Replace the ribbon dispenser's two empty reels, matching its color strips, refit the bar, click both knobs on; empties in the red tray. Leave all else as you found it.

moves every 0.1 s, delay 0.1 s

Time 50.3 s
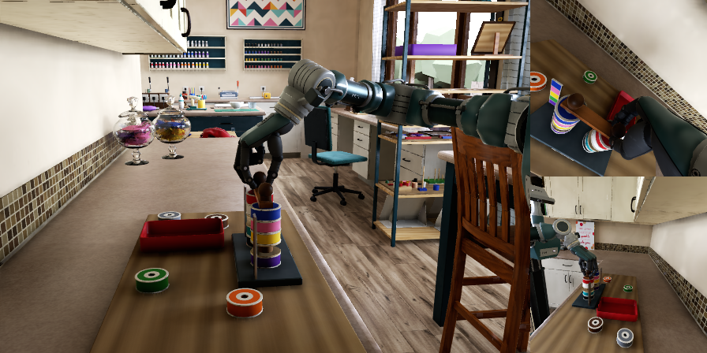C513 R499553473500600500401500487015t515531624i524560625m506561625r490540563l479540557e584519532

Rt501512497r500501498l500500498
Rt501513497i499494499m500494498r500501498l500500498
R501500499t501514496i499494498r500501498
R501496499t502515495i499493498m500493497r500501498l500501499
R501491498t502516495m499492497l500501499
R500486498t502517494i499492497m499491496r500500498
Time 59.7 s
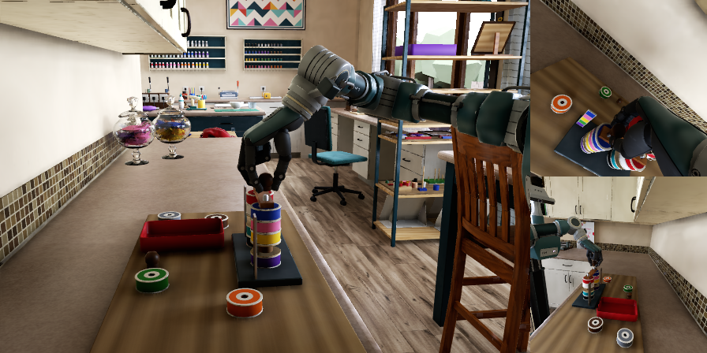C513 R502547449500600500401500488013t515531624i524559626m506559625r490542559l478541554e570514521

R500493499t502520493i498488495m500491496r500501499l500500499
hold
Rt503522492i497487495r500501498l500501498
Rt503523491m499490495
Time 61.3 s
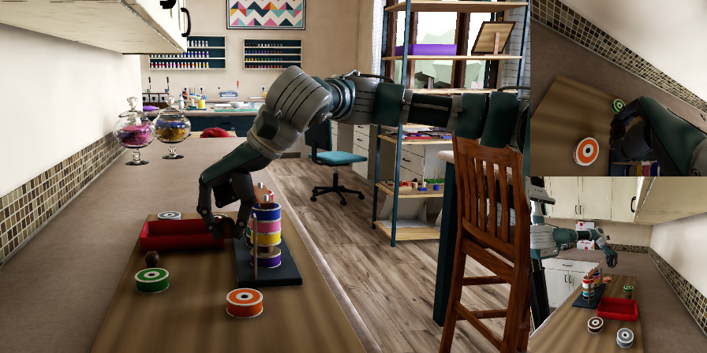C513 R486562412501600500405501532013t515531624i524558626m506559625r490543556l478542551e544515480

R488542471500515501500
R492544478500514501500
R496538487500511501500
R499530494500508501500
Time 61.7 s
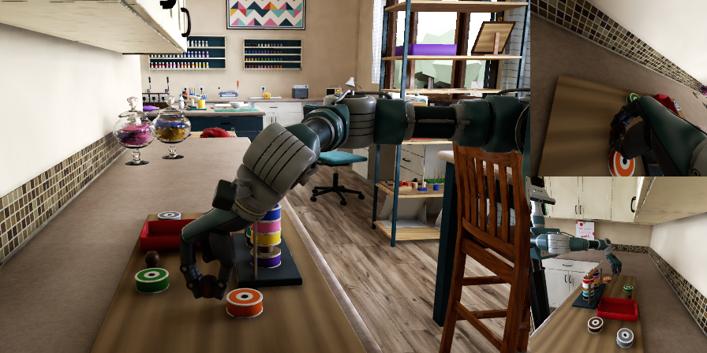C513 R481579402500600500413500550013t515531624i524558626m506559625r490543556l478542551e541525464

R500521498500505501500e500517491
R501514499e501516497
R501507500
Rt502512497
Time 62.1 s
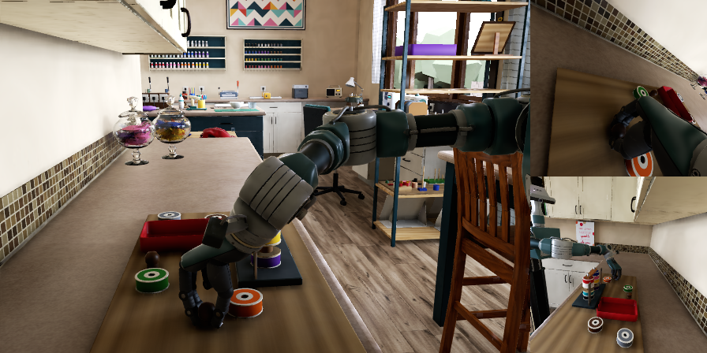C513 R481585401499600500416500554013t515531624i524558626m506559625r490543556l478542551e541530462

hold
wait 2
R501501501t501506499i499496499m500498500
R501499501t500501500i500500501m500499500
R500499501t500499500i500501500m500501500
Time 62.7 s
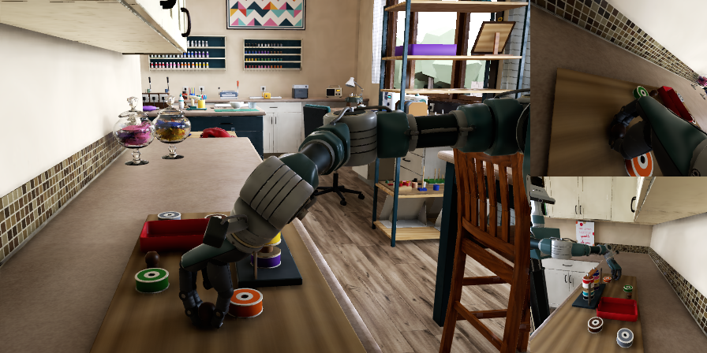C513 R481585401500600500416500554014t515530624i524559626m506559625r490543556l478542551e541530462

Rt500499500i500502500m500502500
Rt500499499i500503499m500503499
R501499500t500498500i500503500m500503500
Rt500492500i500511500m500509500r500499502l501498502
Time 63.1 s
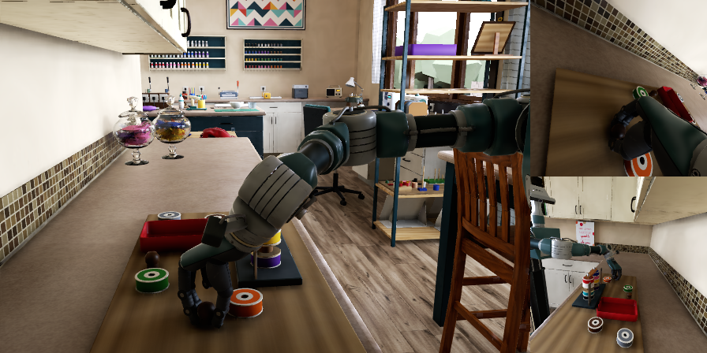C513 R481585402500600500416500554018t515528624i524561626m506561625r490543556l478542551e541530462

R500497500t500489500i500514500m500513500r500498506l500499503
R500488500t500492500r500499505l501498506
R501477500r500499503
R503466503500497500500t501500500i499502500r500500502l500500503
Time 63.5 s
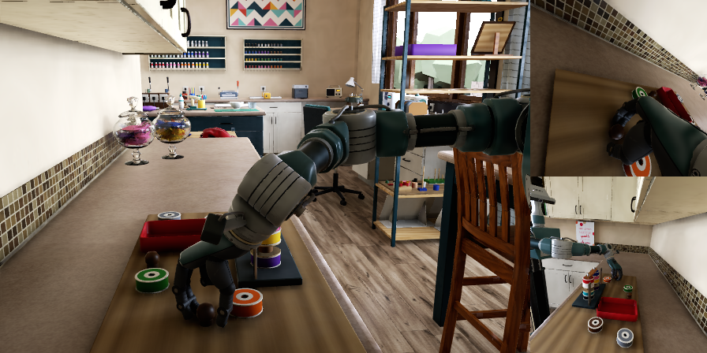C513 R480582402500600500416500554041t514518624i524575626m506574625r490541561l478540556e541527462

R504460507500493500500r500500502l500500502
R507458517500490500500r500500502
R511460528500488499500r500500502
R513463536500487499500r500500502l501500501
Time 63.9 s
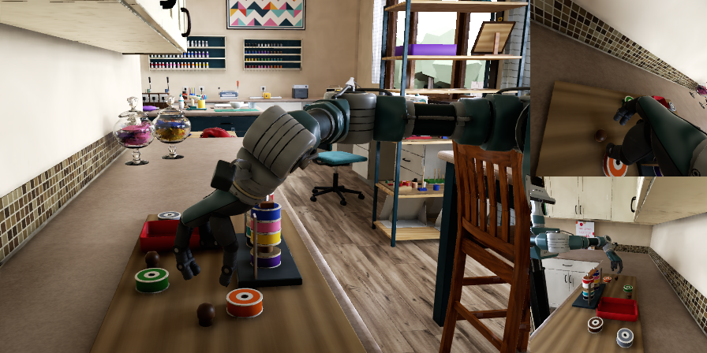C513 R483566407500600500410500544042t515518624i523575626m506575625r490541564l478539558e543517474

R514468539500487500500e515490550
R516472541500487500500r500499501l500500501
R516475542500487500500r500499501
R516477543500487499500
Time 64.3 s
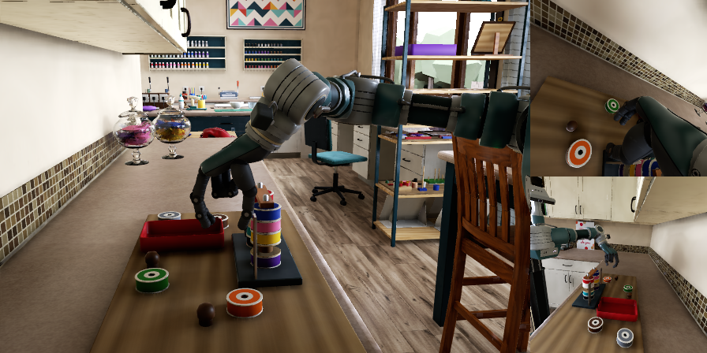C513 R488552424499600500403499526042t515518624i523576626m506575625r490540565l479539559e551513496

R517481544500488499500
R517485546500488500500
R517489547500487500500
R517497545500487500500
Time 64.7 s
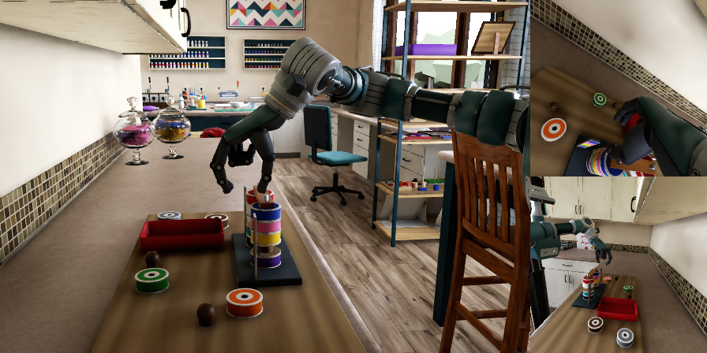C513 R495545444499600500400499508042t515518624i523576626m506575625r490540566l478539560e564513515

R516506541500488500500
R512516529500490499500
R506523515500493499500
R502523504501496500500
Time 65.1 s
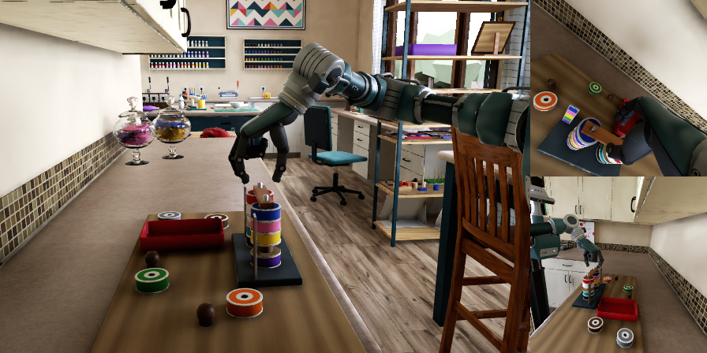C513 R501549460500600500400500491042t515518624i523576626m506575625r490540566l478539560e576518527

R501517500
R501509499500500500500
hold
hold
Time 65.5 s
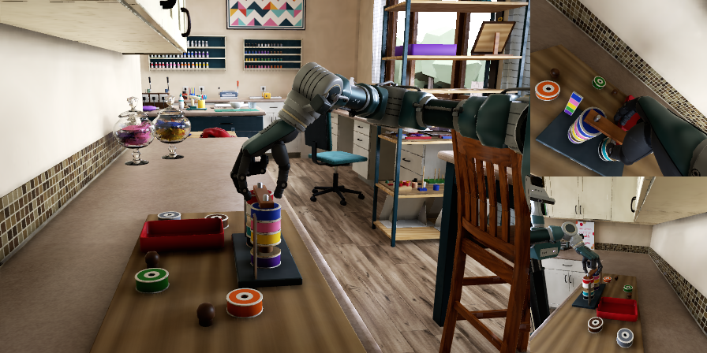C513 R501555460500600500401500489042t515518624i523576626m506575625r490540566l478539560e577521527

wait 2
Rt500505500i500494500m501496501
hold
Rt500505500i500494500m500495500
Rt500504500i500494500m500494500
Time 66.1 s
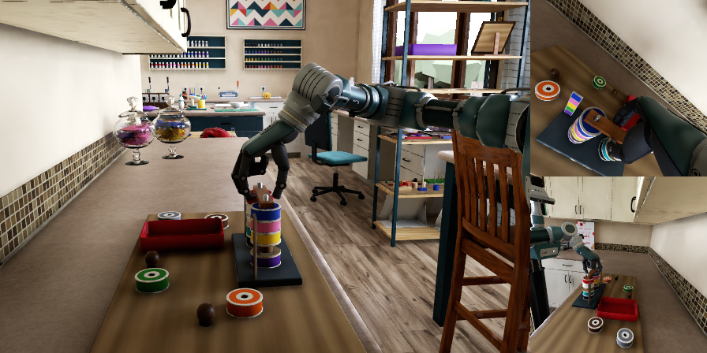C513 R501555461500600500401500489033t515523624i523570626m507571626r490540566l478539560e577521527

Rt500504500i500494500m500494500
Rt500504500i500494500m500495500
Rt500504500i500494500m500494500
Rt500504500i500499500m500494500
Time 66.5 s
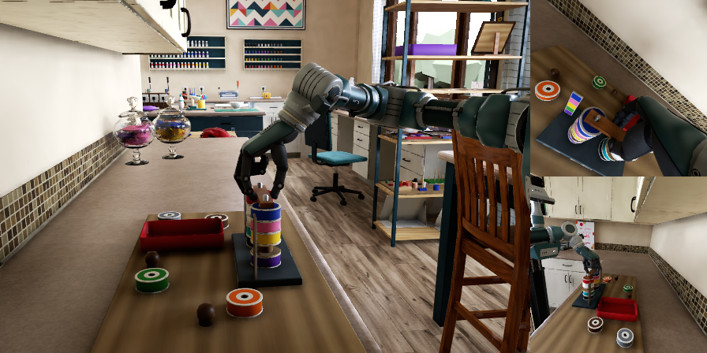C513 R501555461500600500401500489023t515527624i524564626m506565626r490540566l478539560e577521527

Rt500502499i500497499m500499499
Rt500506498i500495498m500498498r500500499l501500499
Rt500510497i499493498m499496497r500500497l501500497
hold
R502495498m500495498r500500497l501500497
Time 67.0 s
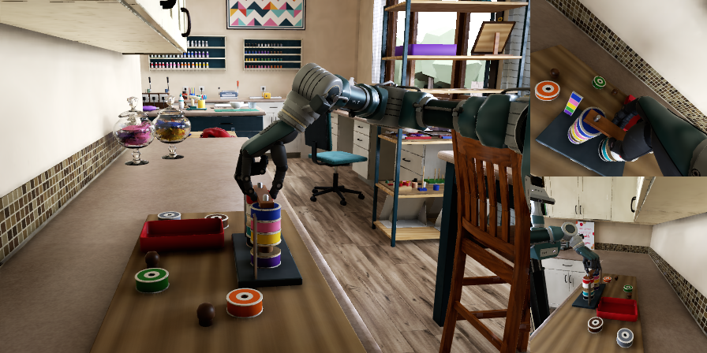C513 R501555461500600500401500489020t515528624i524563626m506564625r490540564l479539558e577521527

R502486499t501509498r500500497l500500498
R501480499l500500498
R501480499i499493498r500500497l500500498
R501486498
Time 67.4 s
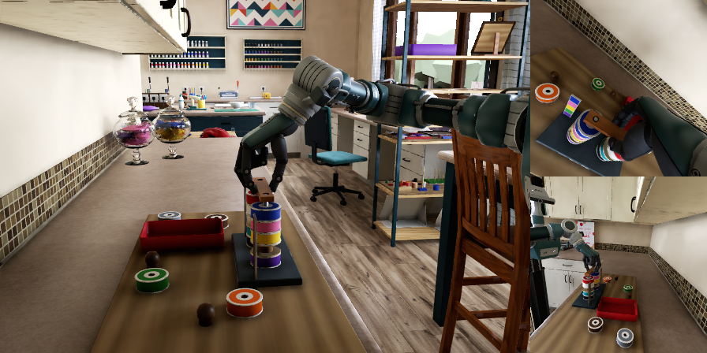C513 R501549461500600500401500489020t515528624i524563626m507563625r491540561l479539555e577518527

R500493498r500501497l500501498
hold
hold
Rm499496499r499501499l500501498
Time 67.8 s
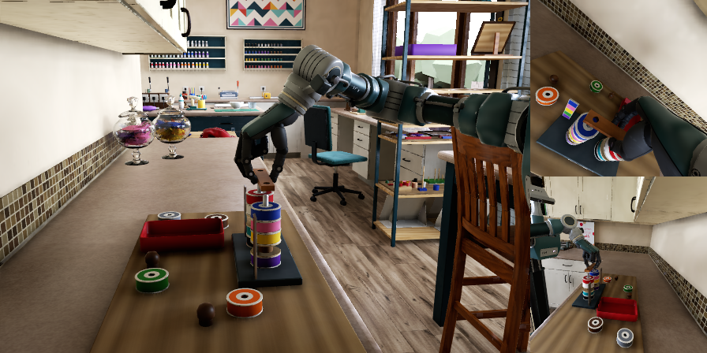C513 R501547461500600500401500489020t515528624i524563626m507563625r491541558l479540553e576517527

hold
hold
R503494489500505500500r500501499l500501499
R505489478500510500500
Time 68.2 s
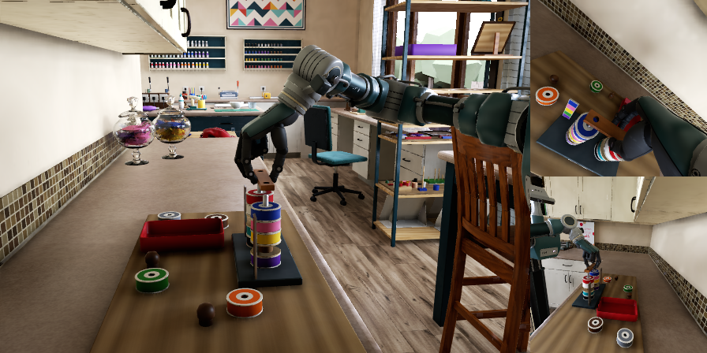C513 R501546459500600500400500492020t515528624i524563626m506563625r490542557l478541551e575517526

R506489464501514500500
R507494456501517500500
R508500452500519500500
R509503453500519500500
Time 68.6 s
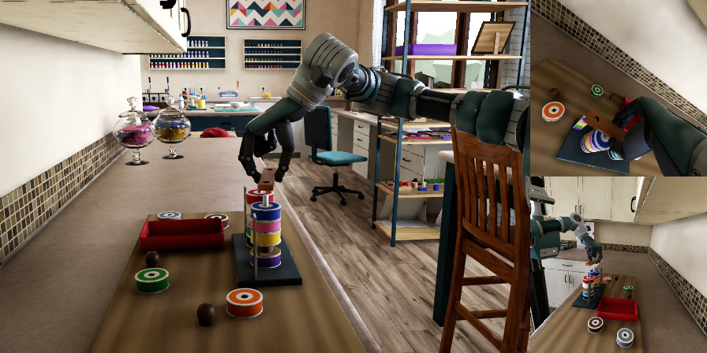C513 R504544443500600500401500515020t515528624i524563626m506563625r490542556l478542551e563511513

R509506453500519500500
R509508453500519500500e472485451
R508511454500519500500e479473449
R508513455500520500500e485467446
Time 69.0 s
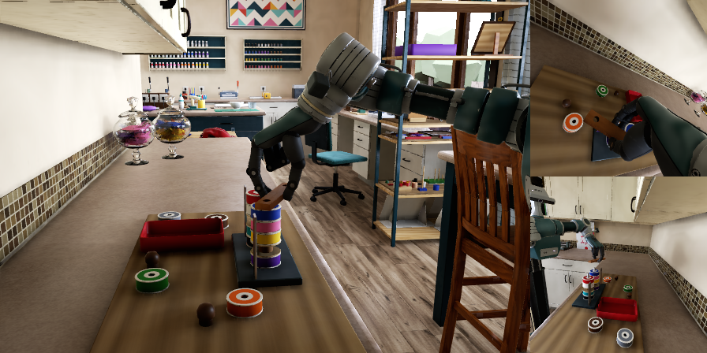C513 R507547423500600500409500542020t515528624i524563626m506563625r490542556l478542551e551504493

R508516457500520500500e488473445
R508520459500519500500e488487445
R507525461500519500500e487505447
R506528463500519500500e488515449
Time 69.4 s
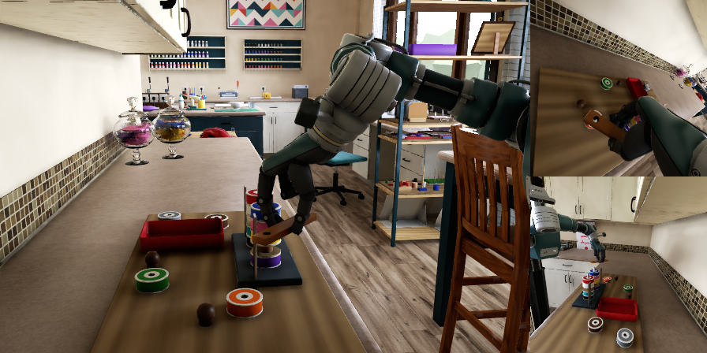C513 R510556406500600500425499566020t515528624i524563626m506563625r490542556l478542551e546498469

R506532467500519500500
R506536472499519500500
R505540478499519500500e493538466
R504541485500518500500e495543475
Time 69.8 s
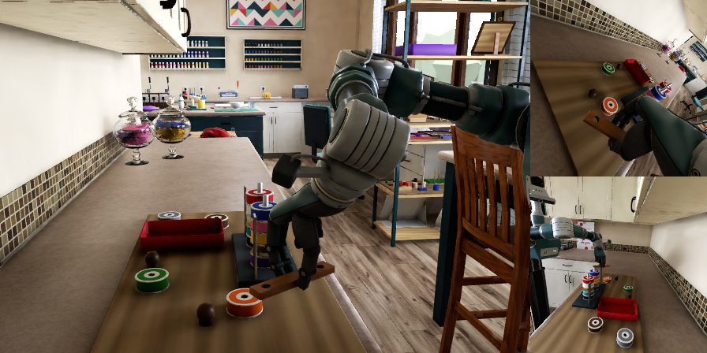C513 R512571394500600500446500584020t515528624i524563626m506563625r490542556l478542551e543509452

R503537492500515500500e497537480
R502529496500511501500
R501521499500506501500
R501514500
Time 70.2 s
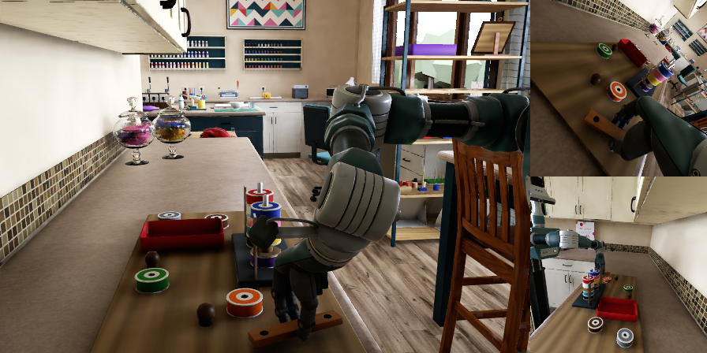C513 R513584391500600501462499592020t515528624i524563626m506563625r490542556l478542551e542521445

R501507501e499512502
Re500510503
hold
hold
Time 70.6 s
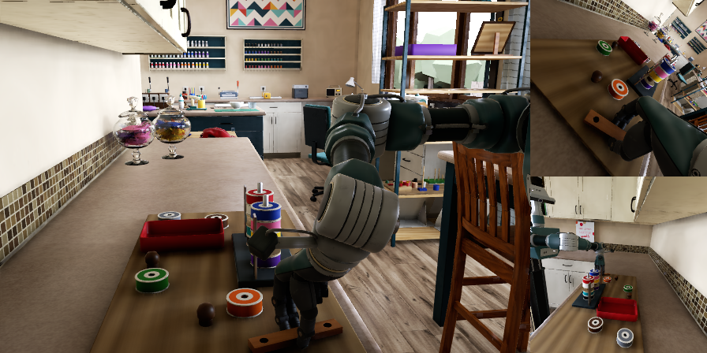C513 R513585391499600500462499592020t515528624i524562625m506563625r490542556l478542551e542523446

hold
R501501500500500499500t500507498i499496499m500497499r500501500
R501499500t500502500i500499500m500499500
R501498500t500499500i500501500m500501500r500499500
R502496500i500502500r500499500
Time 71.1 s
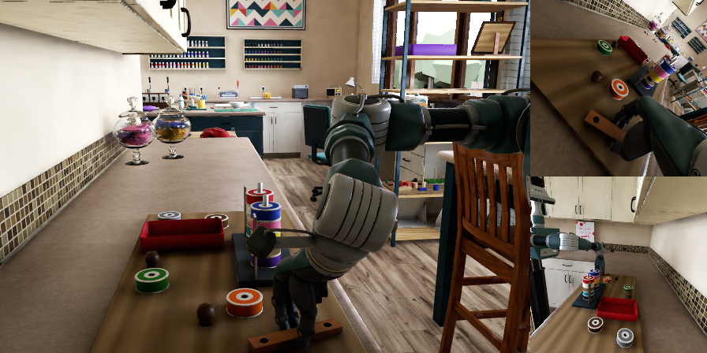C513 R512585391500600500462500593021t515527624i523563626m506563625r490543556l478542551e542523446

R502487502500501501500t500499500i500502500m500502500
R501476505499502503500t500498500i500502500m500503500
R499465513498504505500t500495500i500507500m500507500r500500501l500499501
R498458523498505507500t500489500i500512500m500512500r500498503l501497503e500472524
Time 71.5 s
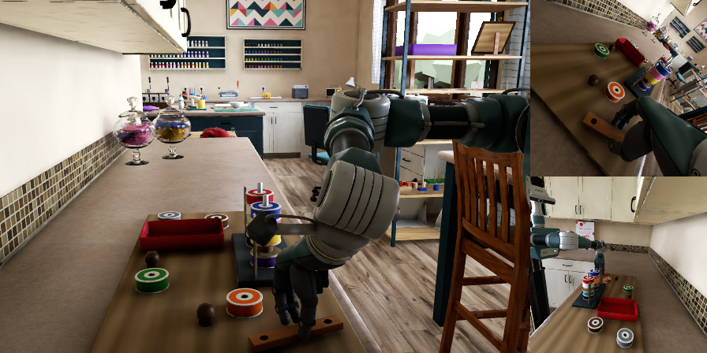C513 R512578393497600499464500593026t515525624i523565626m506566625r490542556l478542551e542518449

R497457532499506507500t500485500i500516500m500515500r500499506l500499504e503465531
R496459536499506507500t500483500i500517500m500517500r500499504l500499503e506465535
R495463539498506508500t500489500i500512500r500500503l500499505e508470539
R495465542498506508500r500500502l501499504e511469539
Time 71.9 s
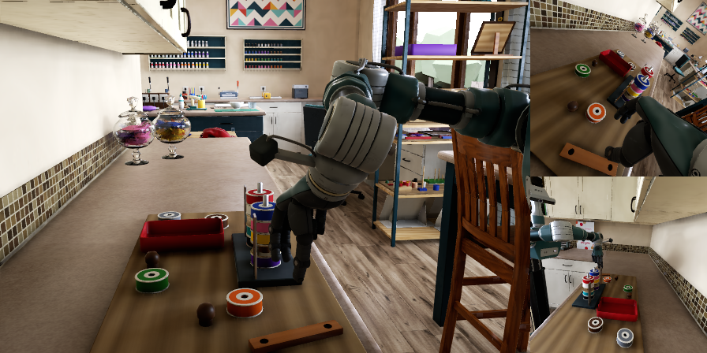C513 R510561406486599498472498596062t515508625i524585626m506585626r490540561l478540555e544504464

R495469545498506507500r500500502l501500504e518459537
R494472546499506507500r500500502e524453534
R494477548499506508500r500500502e529455532
R494483549498506508500r500500502e528467533
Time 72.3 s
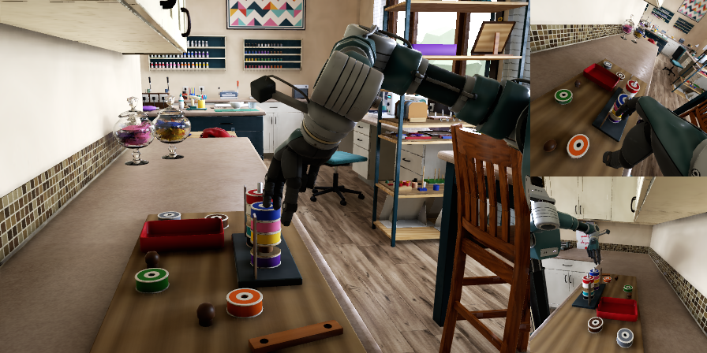C513 R507548426474597497480498598069t515505624i524588626m506588625r490540564l479539559e553485479

R494494549498506507500e521486535
R494507545499506507500
R496523532499506506500
R499533517499505505500
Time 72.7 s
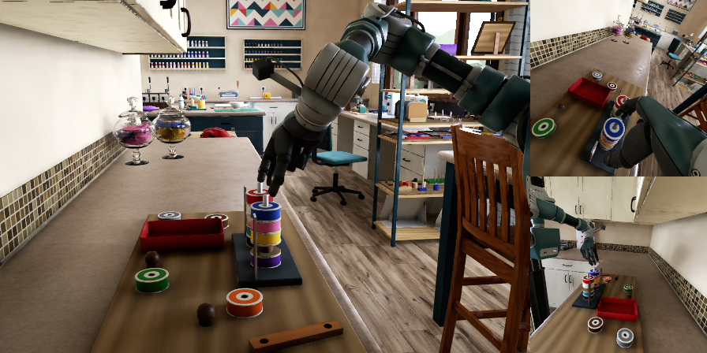C513 R503548446463593496489500599069t515505624i524588626m506588625r490540566l479539559e560484493

R500530505500503504500
R501521500
R502510499
hold
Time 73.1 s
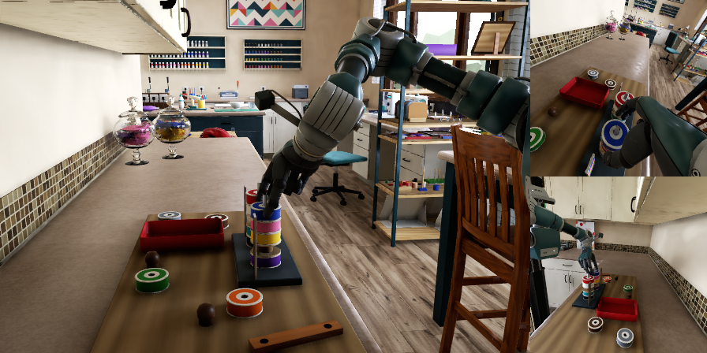C513 R503559449459591497493500600069t515505624i524588626m506588625r490540566l479539559e557488493

R501500499
hold
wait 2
Rt500505500i500497500m500495500
hold
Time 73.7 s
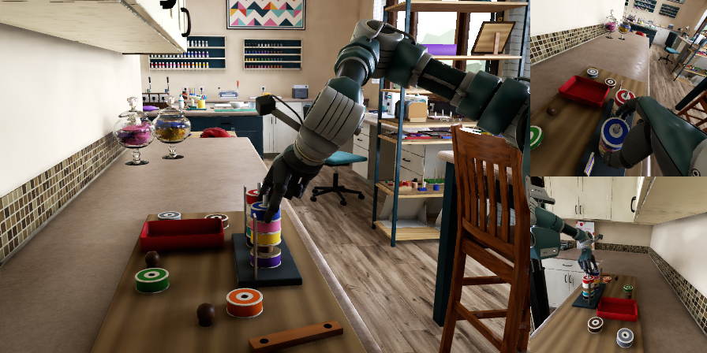C513 R503559449459591497493500600069t515505624i524588626m506588625r490540566l479539559e557489493

Ri500497500m500495500
Rt500504500i500496500m500495500
Rt500504500m500495500
Rt500504500i500496500m500495500
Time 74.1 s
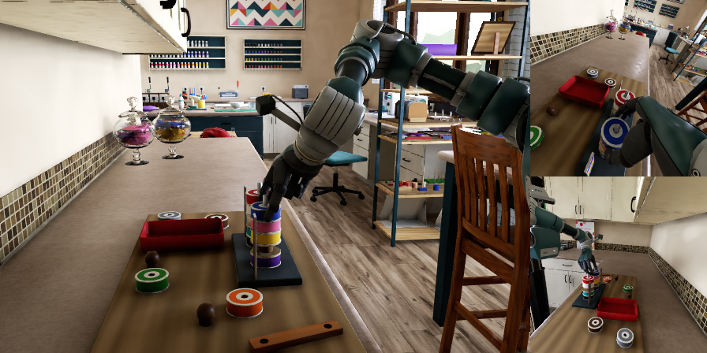C513 R503559449459591497493500600057t515510624i523583626m506581626r490540566l479539559e557489493

Rt500504500i500496500m500495500
Rt500499500i500496500m500499500
Ri500495500
Ri500495500
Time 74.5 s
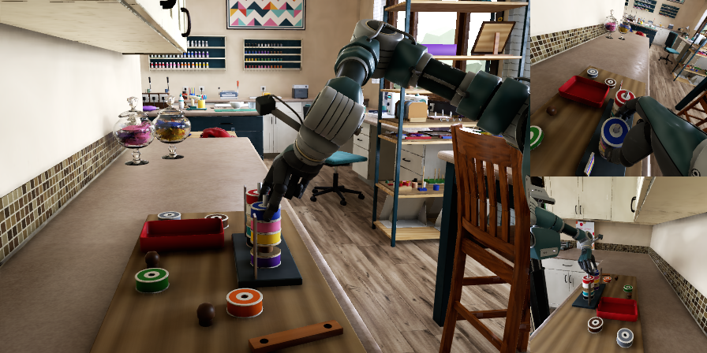C513 R503559449459591497493500600053t515511625i524579626m506578626r490540566l479539559e557489493

Rt500501500i500499500m500499500
Rt500506499i500498499m500497499
Rt501511499i500496499m500495499r500500498l500500498
Rt501513499i499494499m500494498r500500497
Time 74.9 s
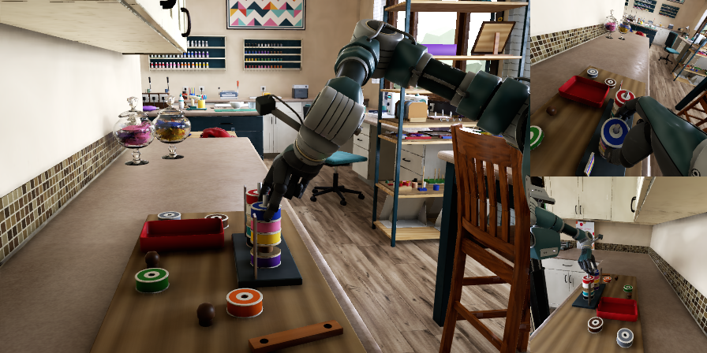C513 R503559449459591497493500600051t515512624i524577625m506577625r490540565l479539559e557489493

R501495499l501500497
R500487498t501513499i499493499m500493499r500500497
R500479498r500500497l501501498
R501474498l500500498
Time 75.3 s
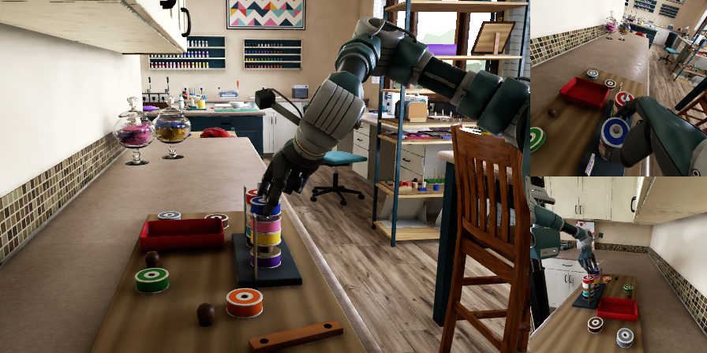C513 R503554449459591497493500600050t515512624i523577625m506577625r491540561l479540556e559486494

R501474498r500500497l500500498
R500480498
R500487498r500501497l500501498
hold
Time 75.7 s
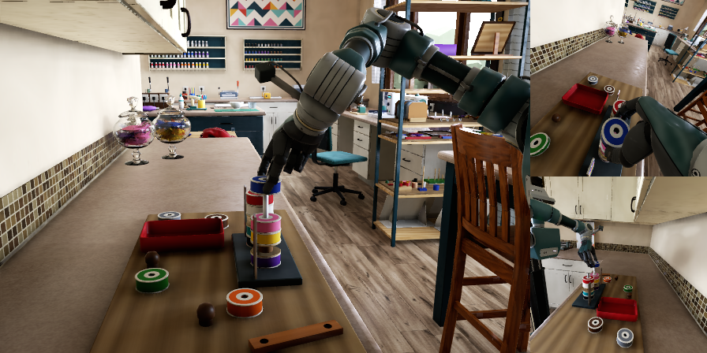C513 R503546448459591497493500600050t515512624i523577625m506577626r491540558l479540554e561483494

hold
Rr499501499l500501498
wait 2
R504499488r500502499
R508499477e495494482
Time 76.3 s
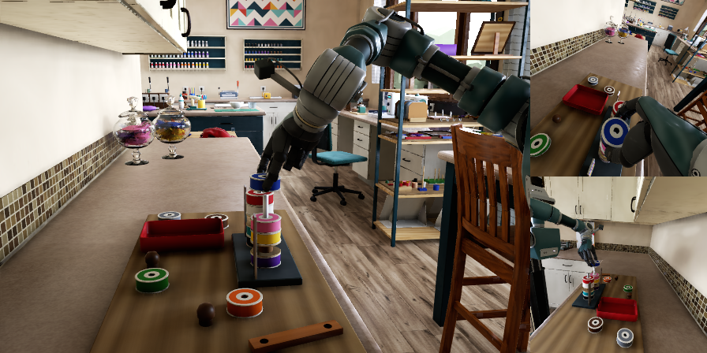C513 R503546448459591497493500600050t515512624i523577625m506577626r490542557l478542551e561482493

R513501464e495485469
R515504457e493487462
R516511454e489497462
R516518457e486506464
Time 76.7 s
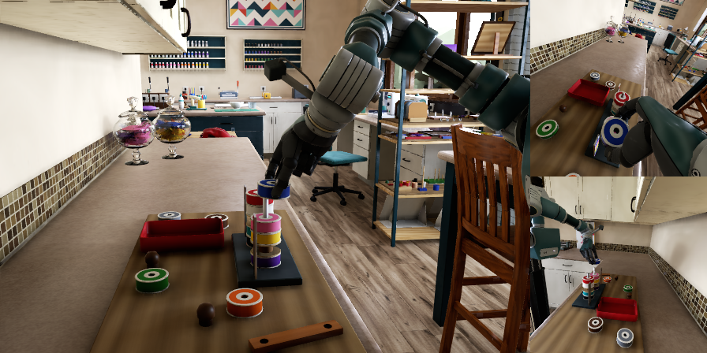C513 R508547433459591498493500600050t515512624i523577625m506577626r490543556l478542551e557478478

R514527461e483515467
R513534466e477532474
R511540472500499499500e473550484
R508544479e475559491
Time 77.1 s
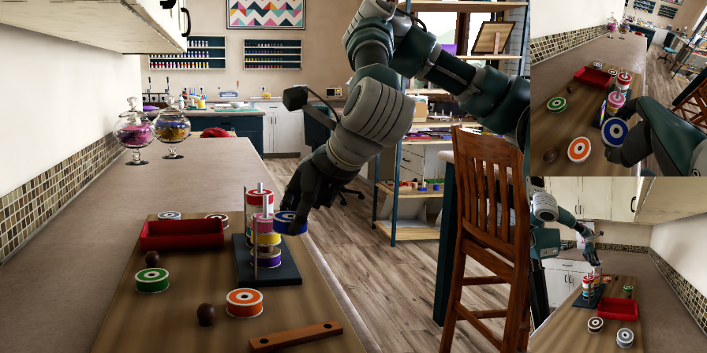C513 R514559417459591498493499600050t515512624i523577625m506577626r490543556l478542551e548491466

R506545486e480561495
R505542491e486556498
R504534495e492546500
R502525498e496535502
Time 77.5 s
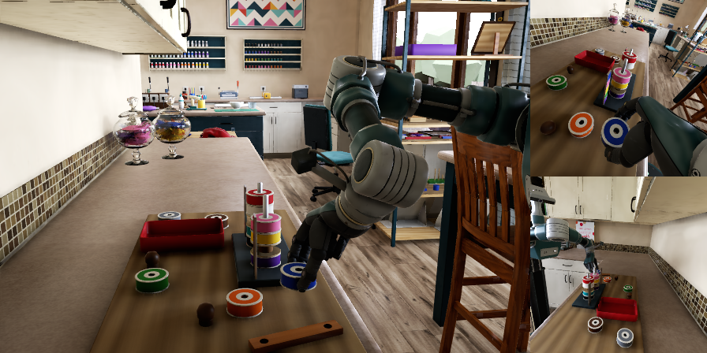C513 R516578412460592497492500600050t515512624i523577625m506577626r490543556l478542551e542514464

R501517500e499525503
R501512500e499517503
R501506500e500510502
R501502499
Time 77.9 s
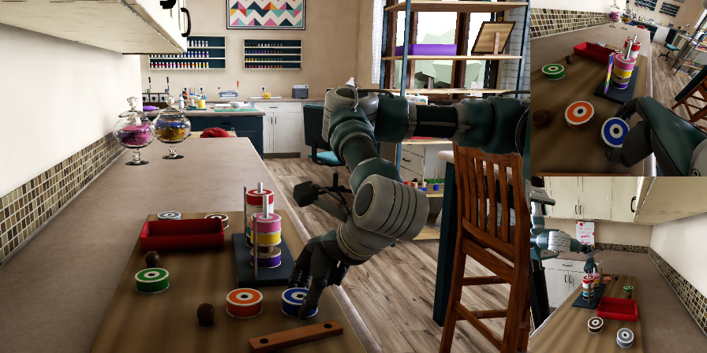C513 R516584412460592497493500600050t515512624i524577625m506577625r490543556l478542551e541522465

hold
hold
hold
R501500499t500510499i500496500m500495499e500504502
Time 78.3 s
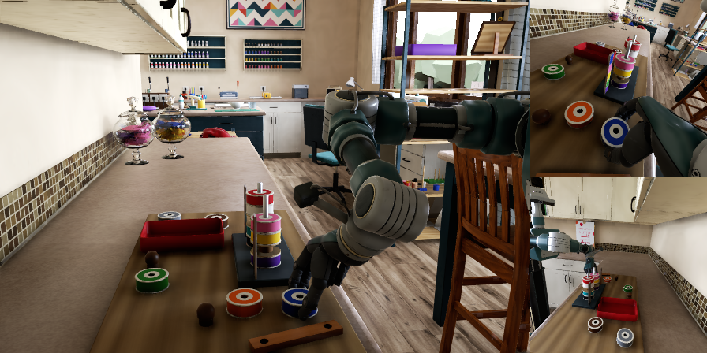C513 R516584412460591498493499600050t515512624i524577625m506576625r490543556l478542551e541522465

R501499499t500503500i500499500m500498500e500506503
R501498499t500499500i500501500m500501500e500505502
R501496499t500499500e500499501
R501486500t500498500i500502500m500502500e501487503
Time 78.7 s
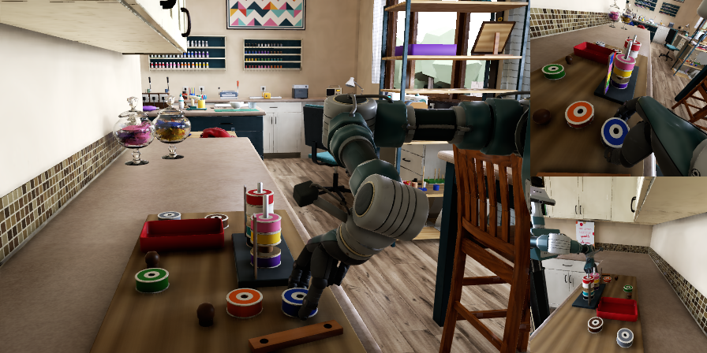C513 R516583412460592497493500600053t515510624i524578625m506578625r490543556l478542551e541523466

R501474501t500498500i500502500m500502500e502476504
R499461504t500495500i500507500m500507500r500499501l500499501e504467506
R497451508t500494500i500509500m500510500r500499502l501497503e508453509
R494449516t500496500i500508500r500498506l500498505e515442514
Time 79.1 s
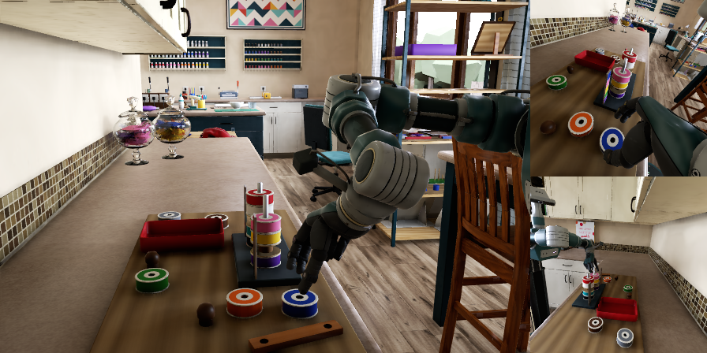C513 R515569414460591497492500600064t515506624i524585625m506585625r490542557l478540552e543509468

R492450524r500499504e522437518
R489455532r500499507l500500502e528440522
R488461537l501500502e531448525
R486471543t500501500r500499503e527468531
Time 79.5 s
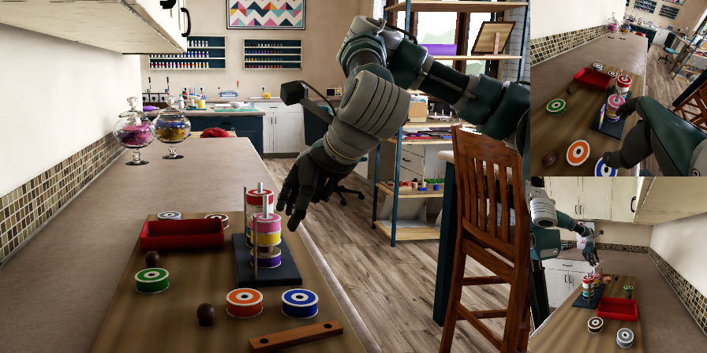C513 R510550427460592497492500600070t515504624i524589625m506589625r490540565l478539556e554484477

R484482547r500500501l500500502
R485503544r500500501l500500502
R488521537500501501500
R493535523l500500502
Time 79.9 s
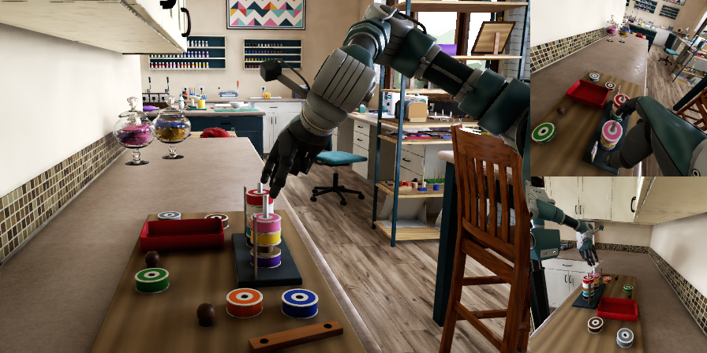C513 R504550445460592497493500600069t515505624i524589625m506589625r490540566l479539559e560484491

R497539511
R500534502
R501523499
R501511498
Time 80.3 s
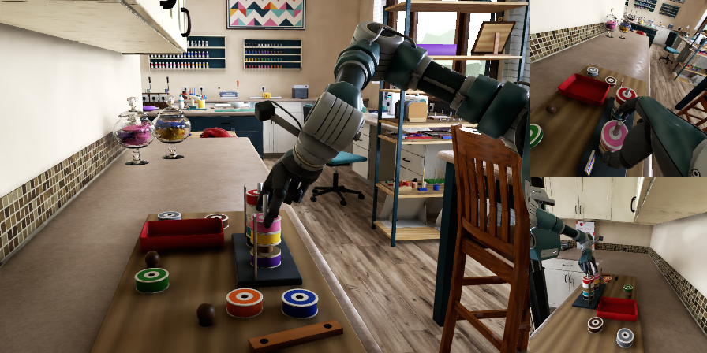C513 R503563448459591497493500600069t515505624i524589625m506589625r490540566l478539560e557491493

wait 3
R501500499
hold
hold
R501499499
Rt500503500i500497500m500497500
Rt500505500i500495500m500495500
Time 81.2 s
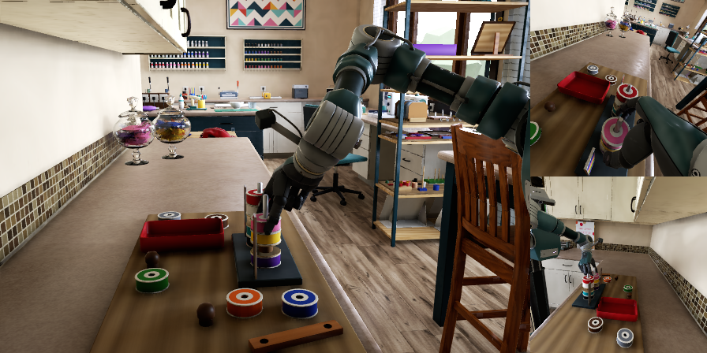C513 R503564448459591497493500600068t515505624i524588625m506588625r490540566l478539560e556491493

Rt500505500i500495500m500495500
Rt500505500i500495500m500495500
Rt500505500i500495500m500495500
Rt500504500i500495500m500495500
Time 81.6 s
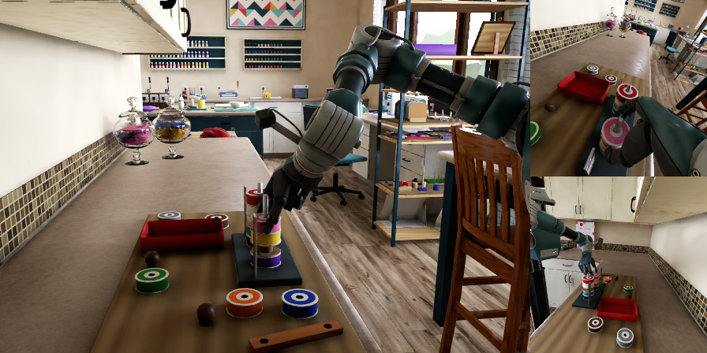C513 R503564448459591497493500600055t515512624i524581625m506582625r490540566l478539560e556491493

Rt500504500i500495500m500495500
Rt500499500i500495500m500498500
Rt500504500i500499500l501500499
Rt500509499i499498499m500497499r500500498l501500498
R501498498t501514499i499496500m500496499r500500497l501500497
R501488499t501512499m500495499
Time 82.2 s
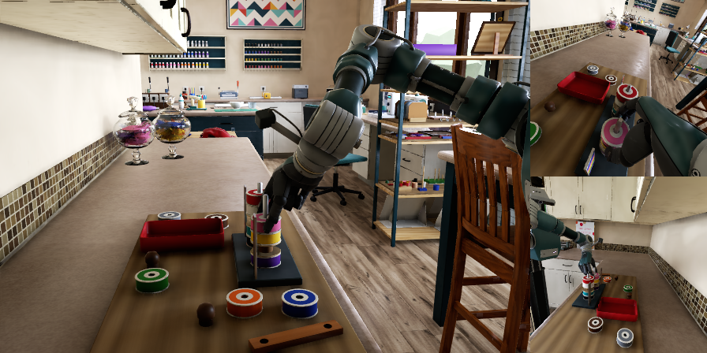C513 R503564448459591497493500600051t515513624i524579625m506579625r490540565l479539559e556491492

R500476499t501512499i500493500m500493499r500500497l501500497
R500466499r500500497
R501463498i499493499r500500497l500500498
R501468498r500500497l500500498
